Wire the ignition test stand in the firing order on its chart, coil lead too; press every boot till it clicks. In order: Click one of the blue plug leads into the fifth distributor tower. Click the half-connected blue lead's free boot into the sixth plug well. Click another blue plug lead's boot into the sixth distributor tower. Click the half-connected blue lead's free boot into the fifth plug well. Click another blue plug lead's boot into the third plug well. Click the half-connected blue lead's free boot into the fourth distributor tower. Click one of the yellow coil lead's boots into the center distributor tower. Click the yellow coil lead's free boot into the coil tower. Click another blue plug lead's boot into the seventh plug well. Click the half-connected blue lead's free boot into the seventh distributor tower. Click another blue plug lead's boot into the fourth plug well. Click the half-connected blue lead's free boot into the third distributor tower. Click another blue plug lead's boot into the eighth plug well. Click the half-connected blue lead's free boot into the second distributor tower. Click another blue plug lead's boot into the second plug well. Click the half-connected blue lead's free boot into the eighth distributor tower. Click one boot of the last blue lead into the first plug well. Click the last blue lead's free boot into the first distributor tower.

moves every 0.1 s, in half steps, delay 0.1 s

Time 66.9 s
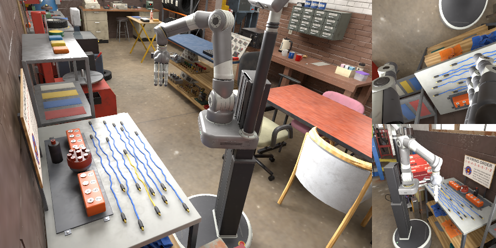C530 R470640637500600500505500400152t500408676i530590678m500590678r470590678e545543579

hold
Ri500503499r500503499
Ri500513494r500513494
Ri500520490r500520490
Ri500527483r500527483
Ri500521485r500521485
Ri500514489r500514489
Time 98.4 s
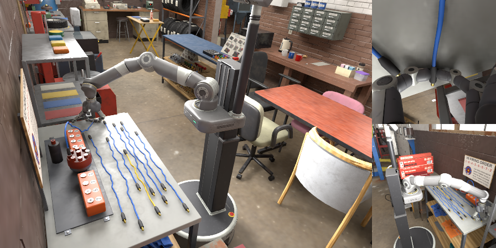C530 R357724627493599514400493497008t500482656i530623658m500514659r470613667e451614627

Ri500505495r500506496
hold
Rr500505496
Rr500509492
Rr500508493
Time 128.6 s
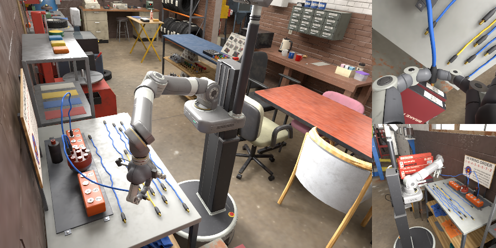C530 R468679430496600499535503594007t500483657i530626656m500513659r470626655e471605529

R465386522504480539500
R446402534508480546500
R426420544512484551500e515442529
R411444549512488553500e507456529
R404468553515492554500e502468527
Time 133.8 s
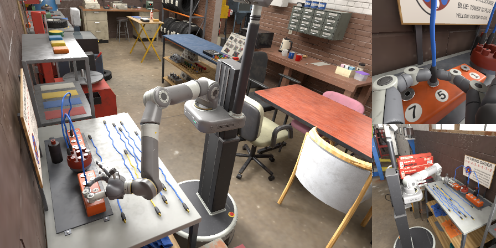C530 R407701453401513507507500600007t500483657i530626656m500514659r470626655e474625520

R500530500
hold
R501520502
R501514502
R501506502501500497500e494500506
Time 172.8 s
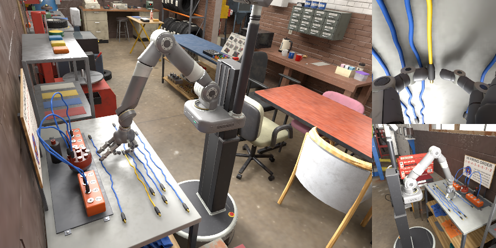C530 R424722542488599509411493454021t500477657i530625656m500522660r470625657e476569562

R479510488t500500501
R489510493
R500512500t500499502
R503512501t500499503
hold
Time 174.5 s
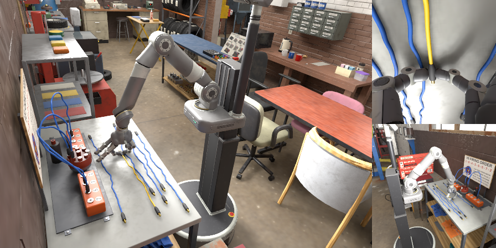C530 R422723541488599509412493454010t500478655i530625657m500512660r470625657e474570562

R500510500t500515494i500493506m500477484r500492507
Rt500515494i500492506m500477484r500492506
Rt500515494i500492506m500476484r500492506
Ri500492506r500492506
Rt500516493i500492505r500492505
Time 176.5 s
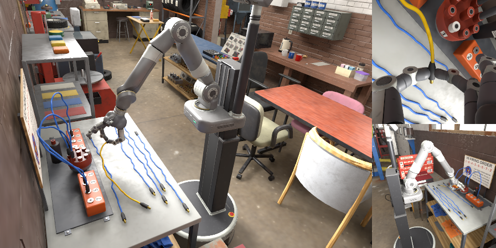C530 R408692527458589484414467539007t500480659i530595676m500510661r470595676e494554566

R476480478458526526500
R481478479456522526500e495502504
R483476478456520526500e485506505
R482474476453518525500e471512509
R476474476453516525500e458522507
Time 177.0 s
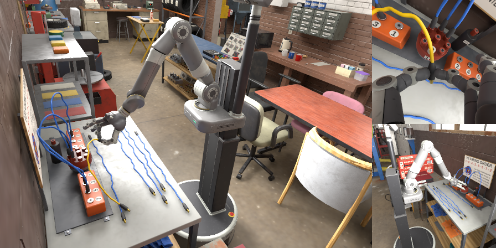C530 R401685521433566464434471570007t500480659i530595676m500510661r470595676e492555567

R468478472451512524500e444534503
R460482466451510524500e432548498
R449488459453508523500
R443494457459508523500
R445502465471506520500
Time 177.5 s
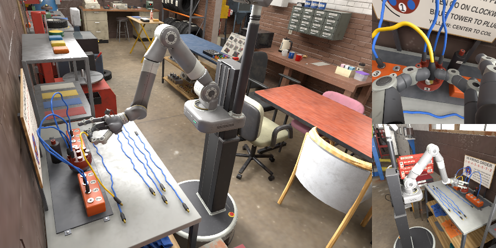C530 R389679512418531452447493585007t500480659i530595676m500510661r470595676e475568567

R454510473480506515500
R464512478487504511500
R472514484492504509500
R485510492495502506500
R497504497
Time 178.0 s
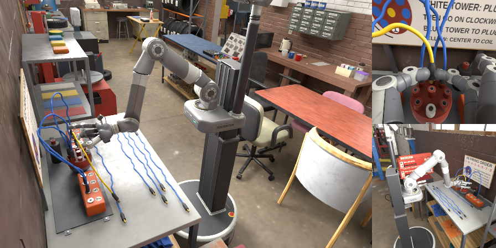C530 R378681505413514452452500588007t500480659i530595676m500510661r470595676e465580564

hold
R502500499
hold
hold
hold
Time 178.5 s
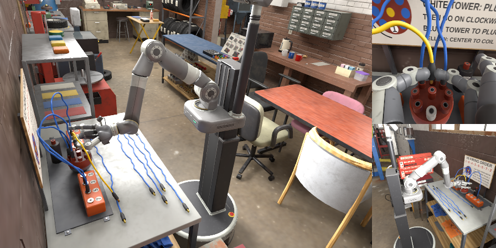C530 R379681505413514452452500588007t500480659i530595676m500510661r470595676e465580564

hold
hold
hold
hold
hold
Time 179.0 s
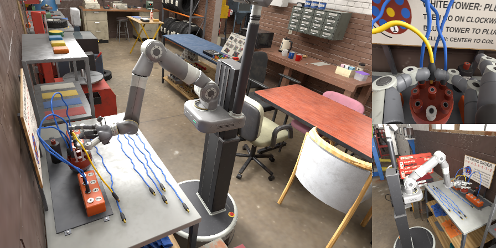C530 R379681505413514452452500588007t500480659i530595676m500510661r470595676e465580564

hold
Rt500517489m500475483
hold
hold
hold
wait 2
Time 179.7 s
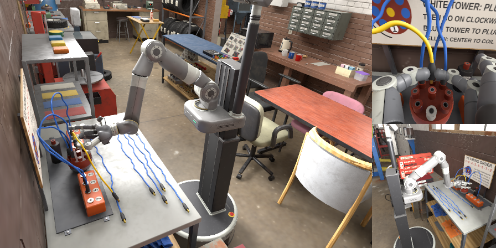C530 R379681505413514452452500588007t500480659i530595676m500510661r470595676e465580564

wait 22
R503506503497500499500
R504514507
R504516507497500499500
R503514503
R501512502
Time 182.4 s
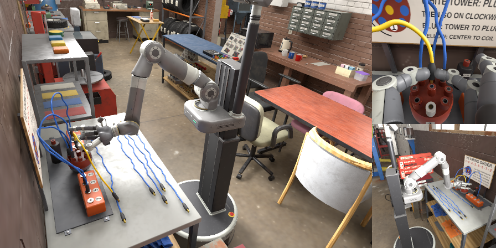C530 R379684506413514452452502588007t500480659i530595676m500510661r470595676e463582565

R496510501
R496508499
R497508499
R500508500
R501506502
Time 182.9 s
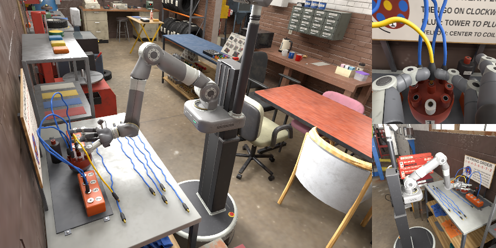C530 R379687506413513452452502588007t500480659i530595676m500510661r470595676e461585564

R502508499
R502506499
hold
hold
hold
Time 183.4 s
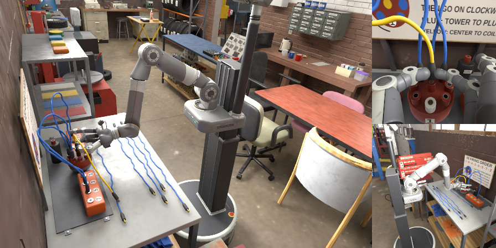C530 R379688506413513452452502588007t500480659i530595676m500510661r470595676e461585564

R503510501
R505516503e498508492
R504522501
R504524501
R503528501
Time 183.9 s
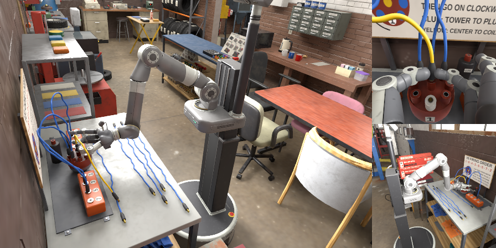C530 R379689506413512452452502588007t500480659i530595676m500510661r470595676e460587563

R501530502
hold
R501518502
R501512502
R501504502
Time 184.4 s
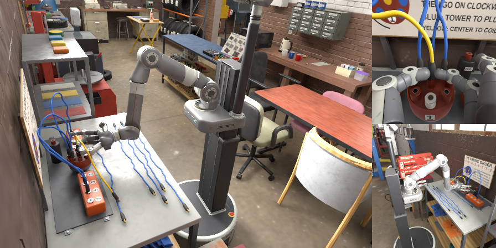C530 R379690506413513452452502588007t500480659i530595676m500510661r470595676e459588563

R501502502
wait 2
R503502501t500509495m500486492
R503500501t500499500m500499500
Rt500498500m500501500
R505498503t500497500m500503500
R515496508501502497500t500496500m500505500
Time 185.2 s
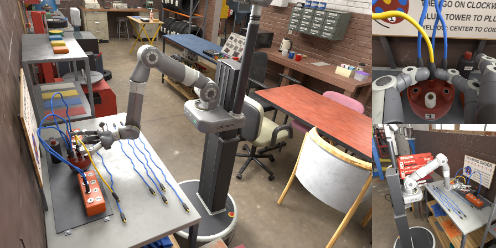C530 R380690507413514452452502588009t500479659i530595676m500511661r470595676e460587564

R531494513503504495500t500493500i500508496m500511500r500508496
R555492514506508492500t500492500i500517491m500513499r500517491
R570492509510512486500t500496499i500519489r500522486
R587496483515518481500t500499499i500515490m500505499r500519487
R600500458516524476500i500511492r500512491
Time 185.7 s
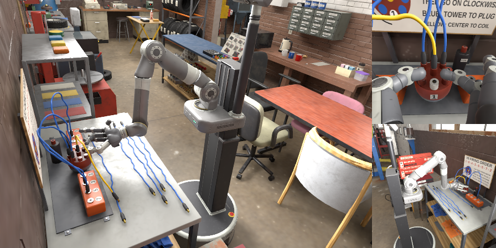C530 R393689510412524460459500591030t500471658i530612667m500525660r470614666e469576561

R595504436515526474500t500501500i500510492r500507494
R582508428513528475500i500507494r500503497
R573510425510530478500i500504496r500503497
R570510421509530481500
R568512416507532481500i500503497
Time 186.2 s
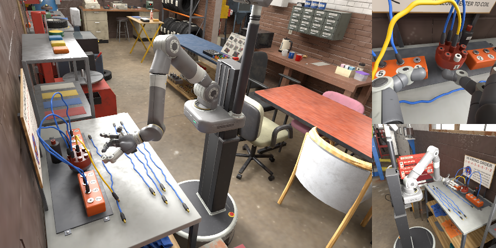C530 R416691492412546486482497598030t500472658i530622660m500525660r470621660e486571544

R565514414503534484500i500503497r500505496
R567518412503536484500
R564522411501538483500r500502498e519560427
R557524415499538484500i500503497e512570431
R551526423499536484500e513574435
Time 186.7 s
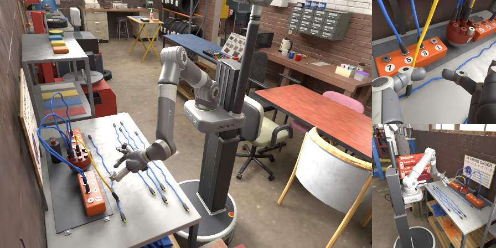C530 R434696469421559515515495599030t500472658i530620661m500525660r470625657e492585524

R543532430497532484500i500503497
R531540438495528485500i500503497
R509546462495524485500i500503497
R489542485496520487500i500503497
R485524498496512493500i500503497
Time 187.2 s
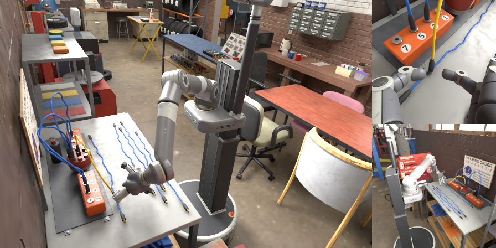C530 R442707454438570534542493591030t500472658i530617664m500525660r470625657e493604512

R494508500i500504496
hold
Ri500506495
R496502501
R490512507499500503500
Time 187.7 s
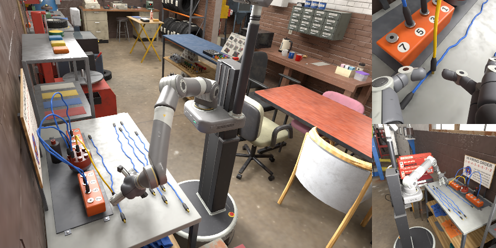C530 R440709454440572535545493589030t500472658i530616664m500525660r470625657e492605512

R483524512497500503500i500505496
R479526513496498501500i500505496
R480522510496498501500i500505496
R486516509i500504496
R490514507i500503497
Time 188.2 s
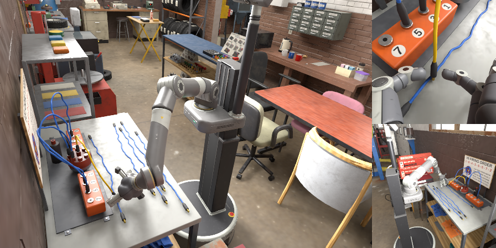C530 R436715457439572533544496590030t500472658i530623659m500525660r470625657e490607513

R491512505
R491510505
hold
R497502503
hold
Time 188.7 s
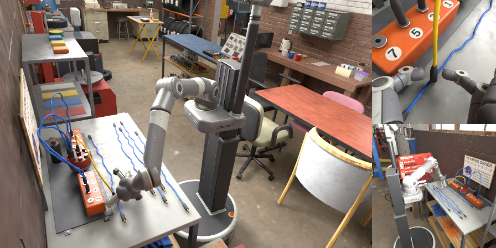C530 R434717458439572533544497590030t500472658i530625657m500525660r470625657e489608513

R500500500
Rt500504500m500496500
Rt500505500m500495500
Rm500495500
Rt500503500m500495500
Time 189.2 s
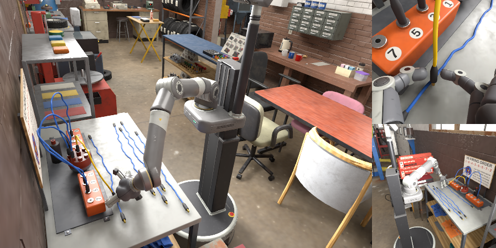C530 R434717458439572533544497590021t500476658i530625657m500521660r470625657e489608513

Rt500503500m500495500
Rt500503500m500495500
Rt500504500m500495500
Rt500504500m500495500
Rt500500499m500499499
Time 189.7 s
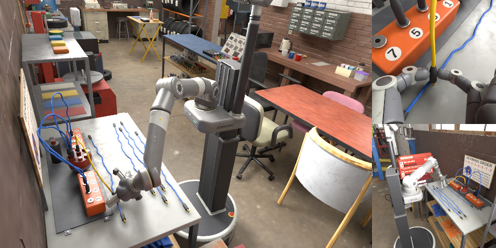C530 R434717458439572533544497590012t500480659i530625657m500515661r470625657e489608513

Rt500505496i500497503m500491494r500496503
Rt500510493i500493506m500482488r500493506
Rt500514491m500477485r500493506
Ri500492506m500478487r500492506
Rt500515493i500492506m500478487r500492506
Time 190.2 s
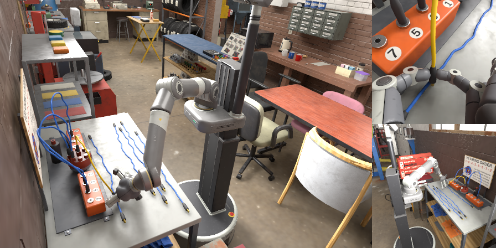C530 R434717458439572533544497590008t500481656i530617663m500513658r470617664e489608513

Ri500492506r500492506
Ri500492505r500492505
Ri500492505m500477486r500492505
R500494500i500492505r500492505
R498474501499492496500i500492505r500492505
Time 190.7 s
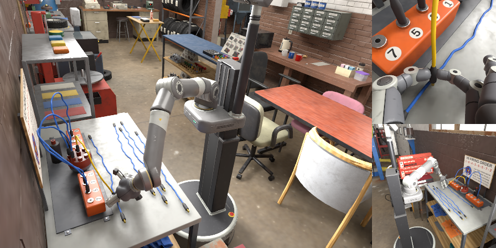C530 R434717458439572533544496590008t500482657i530605671m500513659r470605672e489608513

R499448503500484494500
R497418505497478490500
R497402505496470489500e479404572
R490398516496460489500e473396594
R477404533496452489500
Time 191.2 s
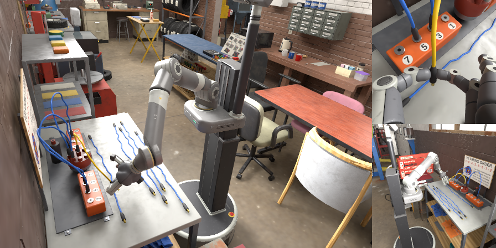C530 R433696459439578515519496598008t500482657i530599675m500513659r470599675e484585529

R457418557496452493500
R442436577497454499500
R431454589499458504500
R425464595499462509500e498446612
R420472599500466513500e503456602
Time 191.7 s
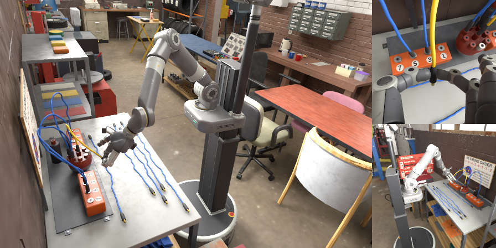C530 R417679479437577487476497597008t500482657i530599675m500513659r470599675e482564562

R421476601498470515500e509466589
R424478597498474515500e509474581
R426480597499478517500e503482577
R431482593497482516500e494492575
R436484589496486514500e488500581
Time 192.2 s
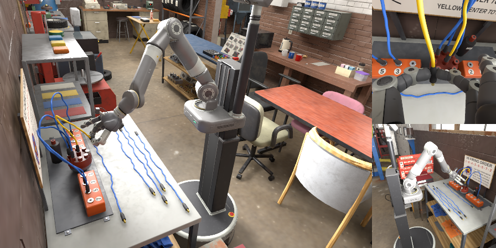C530 R397673506431566471455492589008t500482657i530599675m500513659r470599675e483557584

R439484586496488514500
R443486585494490514500
R449488585490492514500e486522595
R452492586488494514500e488524590
R454508581488496514500e475544600
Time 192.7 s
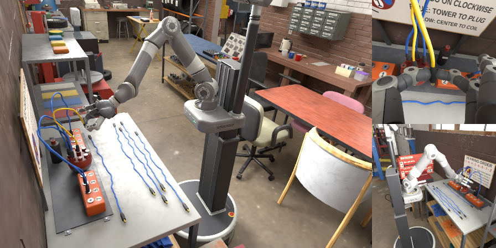C530 R382669530426555461448491585008t500482657i530599675m500513659r470599675e480561608

R456520568483496514500e459572616
R446522523480496515500e443594598
R435518474478496517500e429608562
R426516444478496517500e423620535
R419514437476496518500e426622517
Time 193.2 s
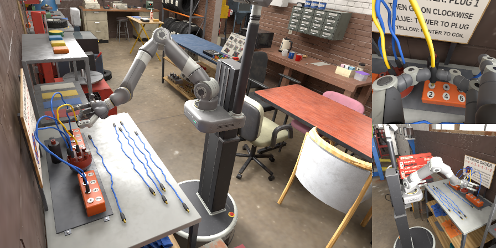C530 R366673532422537450445497584008t500482657i530599675m500513659r470599675e465586629

R419514448481500519500e435614500
R424514457485502519500e444606488
R435512462488504516500
R446510469492504513500
R461508475495504510500
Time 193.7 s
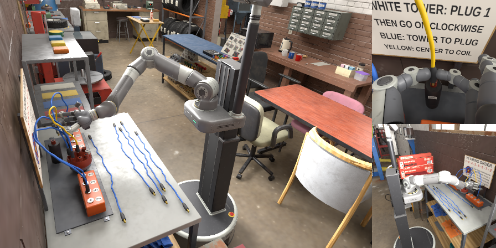C530 R346676521417518447446500584008t500482657i530599675m500513659r470599675e452610626

R471506480496504508500
R483504486497502505500
R494502494
hold
hold
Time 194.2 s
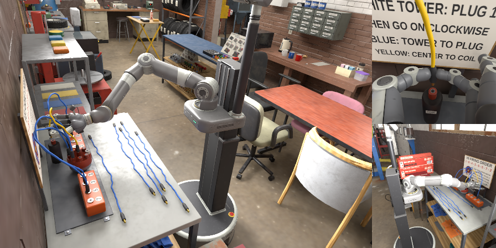C530 R342677519416514448448500585008t500482657i530599675m500513659r470599675e449616623

hold
hold
hold
R500500500
R501502504
R503508510497502497500
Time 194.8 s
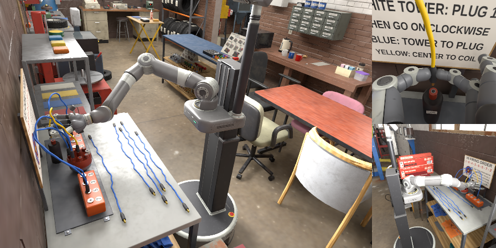C530 R342677519416514448448500585008t500482657i530599675m500513659r470599675e449616623

R505514509494502495500
R504516505
R501514504
R498510501t500513492m500476484r500501499
R497508499
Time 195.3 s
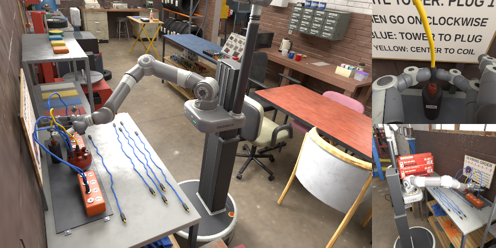C530 R343681520415514449448503586008t500482657i530599675m500513659r470599675e449619625

R497510497
R497508499r500498501
R500506500
R501506502
R501508502
